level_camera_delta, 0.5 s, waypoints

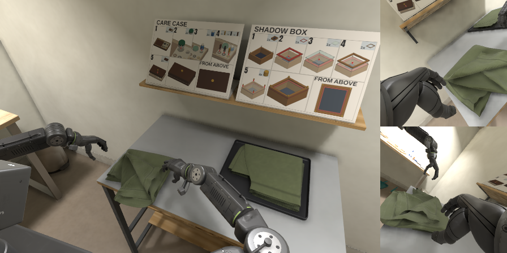R -107 678 575, -37 89 26, -61 -45 65, 44, tips 12 11 104, 18 67 105, 3 68 105, -11 67 102, -23 70 92. L -424 656 687, 17 98 -5, -58 6 -82, 48, tips 12 -9 104, 18 -69 105, 3 -70 105, -10 -70 102, -23 -72 92. Base. Camera 782, -2 60 80, 100 3 0

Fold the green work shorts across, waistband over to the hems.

R503533565521455514498t501501500i500499500m500499500r500500500l500499500 L478495563500506503501t500500500i500501500m500500500r500500500l500500500 B500500500
